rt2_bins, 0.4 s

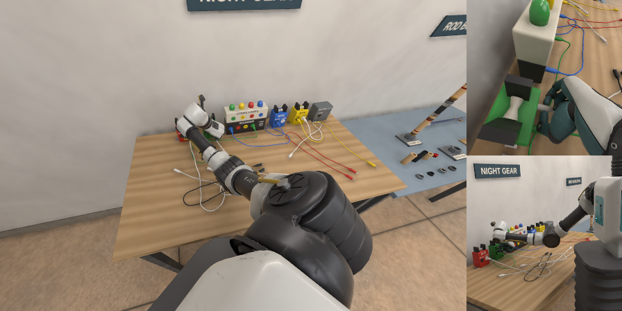R 528 -517 36, 41 -13 -90, -71 -67 -23, 5, tips 16 32 105, 18 59 108, 7 45 63, -10 43 56, -22 42 50. Base. Head -51 49. Camera 51 -66 627, 40 -51 -76, -78 -62 1

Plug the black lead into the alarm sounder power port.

0 97 132 142 136 129 190 223 129 126 129 127 132 128 128 127 136 128 126 134 128 126 132 128 128 128 128 128
